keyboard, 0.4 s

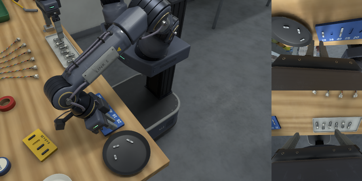R -315 440 732, 0 100 0, -60 0 80, 110. L -78 579 388, 47 87 18, -34 0 94, 15. Camera 1431, 0 74 68, 100 0 0

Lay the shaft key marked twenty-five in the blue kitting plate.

L> d17 r1 s12 e16
